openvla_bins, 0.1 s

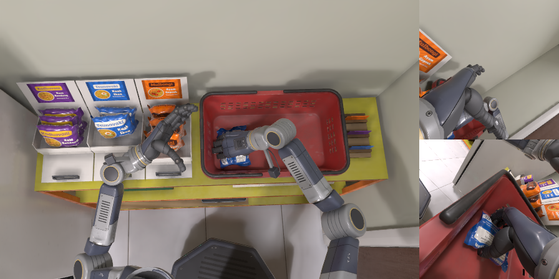R 74 40 1235, -3 11 99, -99 16 -5, 72, tips 15 4 125, 21 92 126, 4 92 125, -13 89 121, -28 89 109. L -47 -4 980, 95 11 -31, -15 98 -11, 96, tips 15 33 110, 21 -126 111, 4 -127 112, -13 -127 108, -30 -122 87. Base. Camera 2061, 0 -26 -96

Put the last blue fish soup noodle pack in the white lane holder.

128 127 126 128 128 128 197 128 128 128 128 128 128 128 128 128 128 128 128 128 127 128 128 128 128 128 128 128 255 128 128 128 128 128 128 128 128 128 128 128 128 128 128 128 128 128 128
